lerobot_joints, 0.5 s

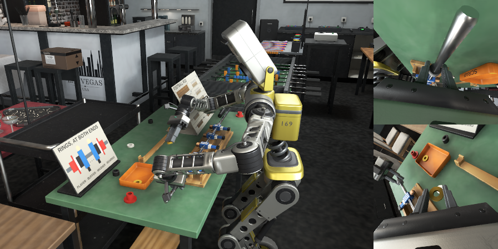R joints 61 23 -62 110 -119 65 36, 439 77 112, 28 68 -67, 70 -62 -34, 34. L joints 98 84 -113 96 130 -77 -98, 353 347 45, -11 -64 -76, 99 -16 0, 28. Torso joints 347. Base. Camera 125 1403 740, 16 -91 -38, -98 -17 0
{"right_j1.pos": 60.7, "right_j2.pos": 23.1, "right_j3.pos": -62.3, "right_j4.pos": 110.4, "right_j5.pos": -118.5, "right_j6.pos": 65.0, "right_j7.pos": 36.4, "right_grip.pos": 30, "left_j1.pos": 97.8, "left_j2.pos": 84.3, "left_j3.pos": -112.8, "left_j4.pos": 96.1, "left_j5.pos": 130.5, "left_j6.pos": -77.1, "left_j7.pos": -97.8, "left_grip.pos": 26, "t1.pos": 346.7, "forward.pos": 0.0, "left.pos": 0.0, "turn_left.pos": 0.0}

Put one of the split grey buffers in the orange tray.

{"right_j1.pos": 67.0, "right_j2.pos": 0.6, "right_j3.pos": -69.4, "right_j4.pos": 75.5, "right_j5.pos": -116.1, "right_j6.pos": 52.7, "right_j7.pos": 4.4, "right_grip.pos": 21, "left_j1.pos": 97.8, "left_j2.pos": 84.4, "left_j3.pos": -112.8, "left_j4.pos": 96.2, "left_j5.pos": 130.6, "left_j6.pos": -77.1, "left_j7.pos": -97.9, "left_grip.pos": 0, "t1.pos": 346.7, "forward.pos": -0.1, "left.pos": 0.0, "turn_left.pos": 0.0}
